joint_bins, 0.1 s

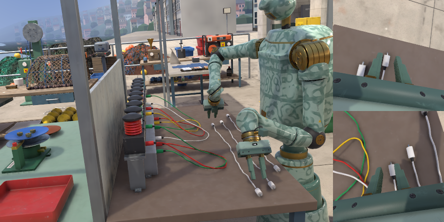R joints 90 54 -129 123 -162 111 -46, 322 -375 71, 0 -57 -82, -100 0 0, 27. L joints -1 4 10 122 22 -139 122, 317 422 70, 0 57 -82, 100 1 1, 27. Torso joints 386. Base. Camera 660 1431 593, -4 -97 -25, -100 6 -7

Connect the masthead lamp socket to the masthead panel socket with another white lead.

125 127 128 126 127 126 130 62 126 130 127 125 127 133 129 63 128 128 128 128
